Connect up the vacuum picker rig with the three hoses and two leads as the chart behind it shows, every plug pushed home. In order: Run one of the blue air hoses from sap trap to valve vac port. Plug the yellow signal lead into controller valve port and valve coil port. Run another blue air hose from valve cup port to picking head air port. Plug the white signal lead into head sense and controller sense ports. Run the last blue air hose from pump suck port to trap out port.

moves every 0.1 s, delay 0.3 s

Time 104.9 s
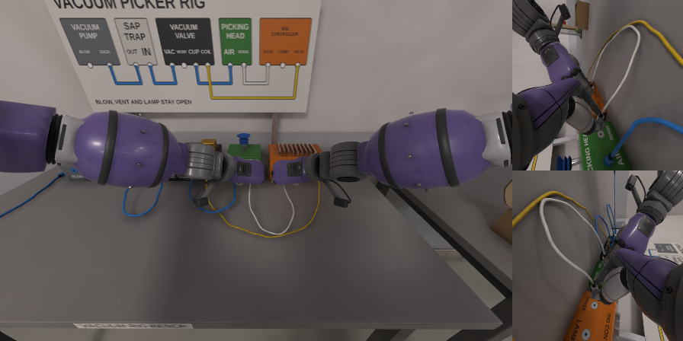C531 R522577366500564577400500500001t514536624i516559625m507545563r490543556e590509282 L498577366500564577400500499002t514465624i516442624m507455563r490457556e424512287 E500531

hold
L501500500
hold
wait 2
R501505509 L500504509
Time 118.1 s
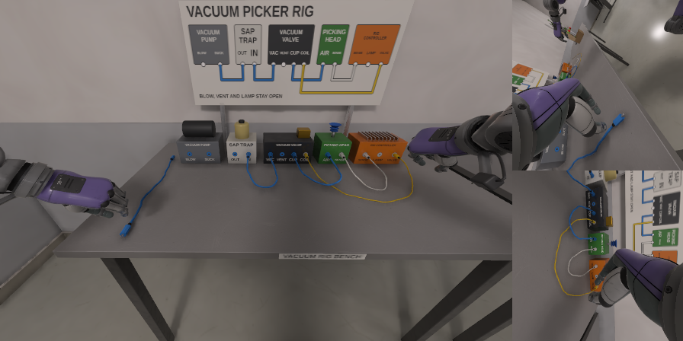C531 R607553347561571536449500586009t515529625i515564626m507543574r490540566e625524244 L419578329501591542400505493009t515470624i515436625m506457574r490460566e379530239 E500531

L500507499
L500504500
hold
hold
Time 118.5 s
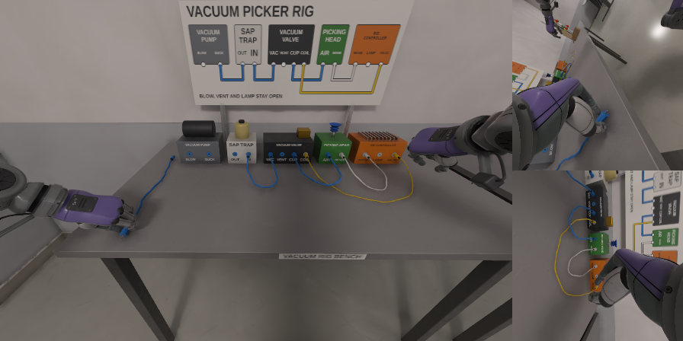C531 R607553347561571536449500586009t515529625i515564626m507543574r490540566e625524244 L419589329500591542400504492009t515470624i515436625m506457574r490460566e379532240 E500531

L500503500t502499500i500501500
Lt501496499i500503499
Lt502491498i501508498m500500497r500500497
Lt502492498i501506498
Lt503491498i501507498m500500497r500500497
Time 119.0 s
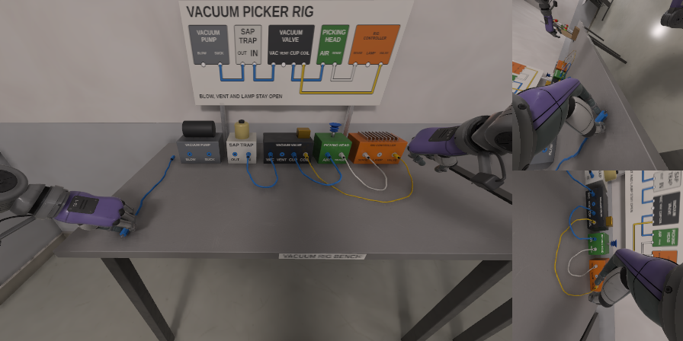C531 R607553347561571536449500586009t515529625i515564626m507543574r490540566e625524244 L419589329500590543400504492008t514470624i516437625m506457574r490460566e379532240 E500531

Lt503492498m500500497r500500497
Li501506498m500500497
Lt503491498i501506498m500500497r500500497
Lm500500497r500499497
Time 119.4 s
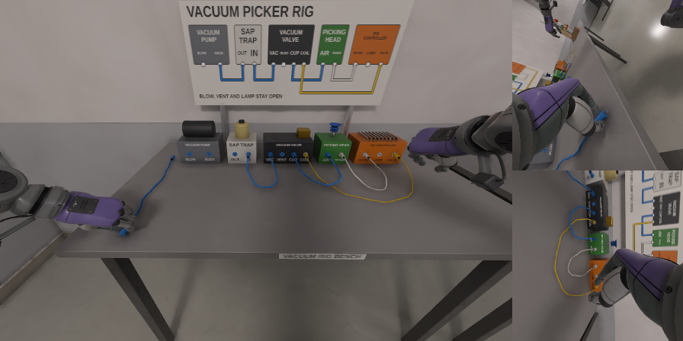C531 R607553347561571536449500586009t515529625i515564626m507543574r490540566e625524244 L419590329500590543400504492002t513466623i516441624m506457571r490460563e379532240 E500531

Lm500500497
L500500499t503489497i501509497m500500497r500499498
L501491496t504482494i502516494m500500497r500499498
L501478493500499500500t504481493i503517493m500499498
L502463488500497500500t503487496i502512496m500499498r500499499
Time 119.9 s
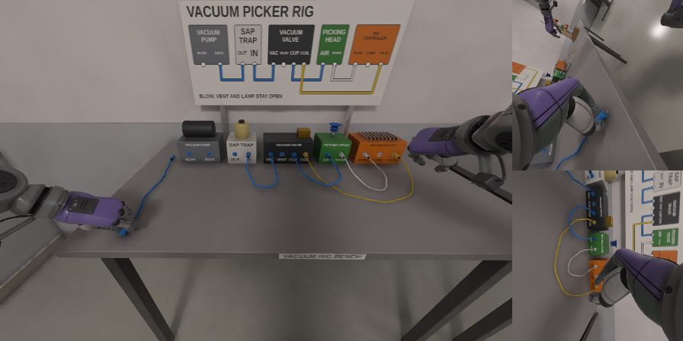C531 R607553347561571536449500586009t515529625i515564626m507543574r490540566e625524244 L419590329500590543400504492002t513466623i516441624m506456567r490459558e379532240 E500531

L504453482500496500500t502493498i501506498r500499499
L506450479500495500500
L508450478500494499500t502491497i501509497
L509452478499493499500t502488496i502511496
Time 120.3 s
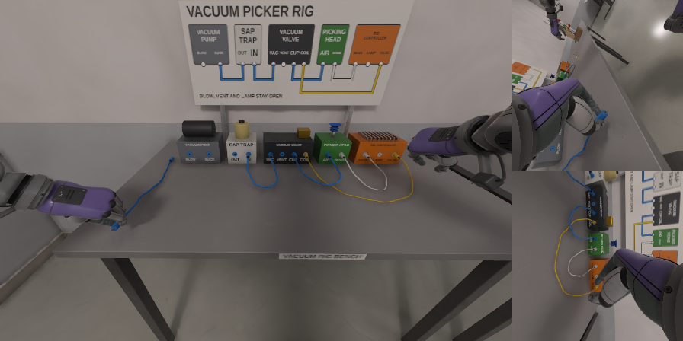C531 R607553347561571536449500586009t515529625i515564626m507543574r490540566e625524244 L420581326499590543401504490001t514465623i517441624m507455563r490458557e378531235 E500531

L511451476499491500500t502486495i502514495
L518455477500489500500t502484494i503516494
L528460480500487500500t502482493i503518493
L540471485499485500500t502481493i503518493
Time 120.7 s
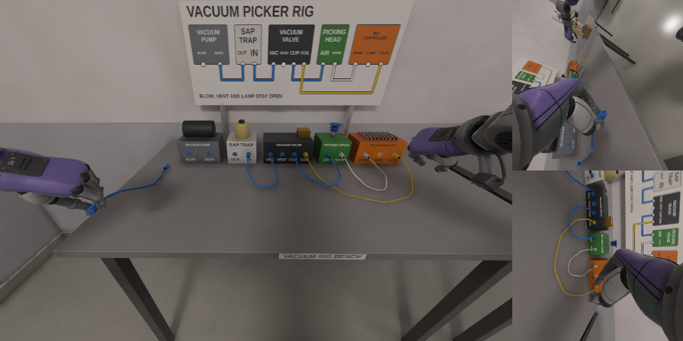C531 R607553347561571536449500586009t515529625i515564626m507543574r490540566e625524244 L423559316496590542402504481002t514465623i516441624m507455563r490457556e377530227 E500531

L549485490499484500500t503481493
L554497496500483499500e508486536
L555506501500484499500e513484545
L555513504500485499500
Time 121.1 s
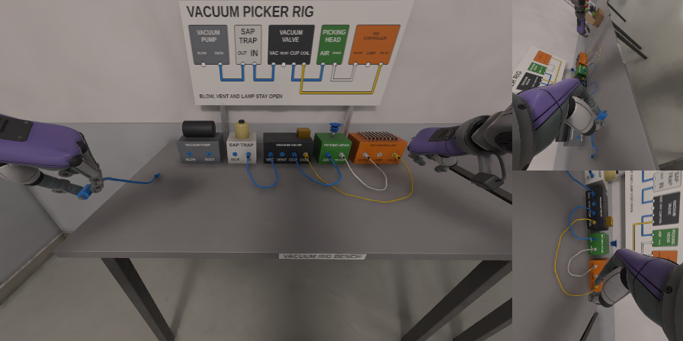C531 R607553347561571536449500586009t515529625i515564626m507543574r490540566e625524244 L437542307486591540409503460001t513465623i516442624m507455563r490457556e377528228 E500531

L554516506500486499500
L553519507500487499500
L552521509500487499500
L550520511500488500500e549486554
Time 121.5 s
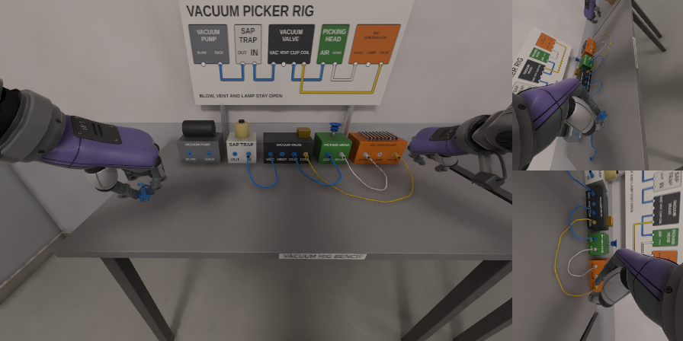C531 R607552347561571536449500586009t515529625i515564626m507543574r490540566e625524244 L457543307478590536419503442001t513464623i516442624m507455563r490457556e383520246 E500531

L551521513500488500500e557489551
L550522515501488500500e560495545
L548522517501489500500e559501537
L546522520500491499500e557506529
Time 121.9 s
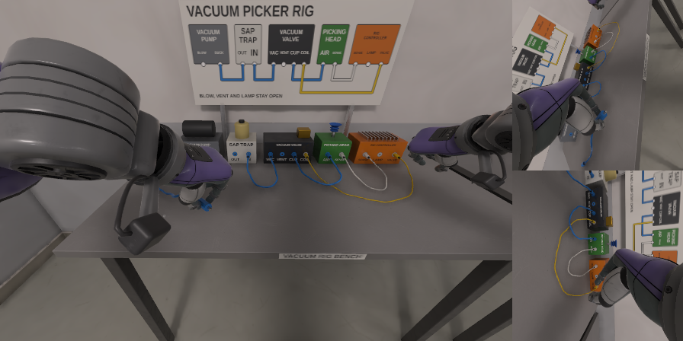C531 R607552347561571536449500586009t515529625i515564626m507543574r490540566e625524244 L479552311472591531431504427001t513464623i516442624m507455563r490457556e401513271 E500531

L545523523500491499500e556511524
L543524527500492500500e552514519
L541525529500494500500e549514513
L538527530500495500500e545516509
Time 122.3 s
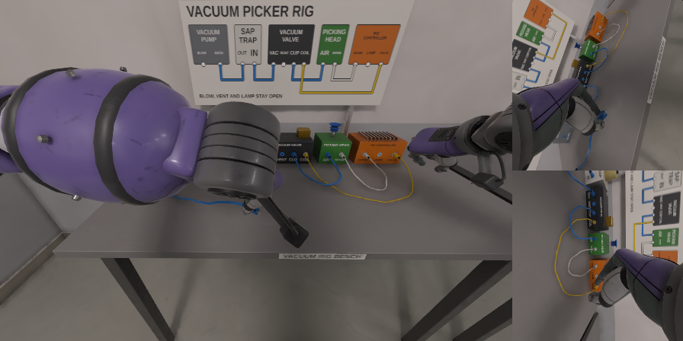C531 R607553347561571536449500586009t515529625i515564626m507543574r490540566e625524244 L503563320467591526445504416001t513464623i516442624m507455563r490457556e426513288 E500531

L537529531501495500500e544518506
L534532530501495499500
L530535527501496499500e536530501
L520530520e524532500
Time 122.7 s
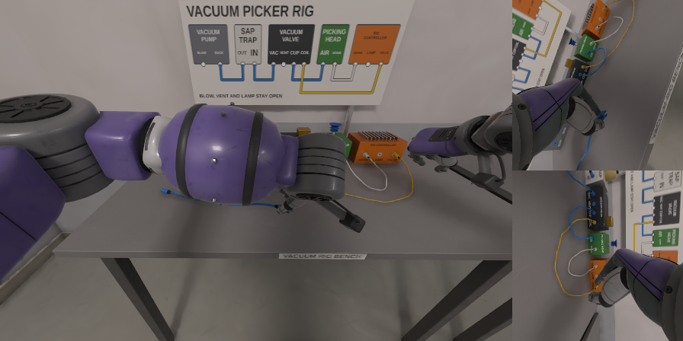C531 R607553347561571536449500586009t515529625i515564626m507543574r490540566e625524244 L520573332464590522454503411001t513464623i516442624m507455563r490457556e449519295 E500531

L511523513500499500500e512529499
L504514507e504521499
L501509503t502485495i502514495e502514500
Lt501495499i501505499
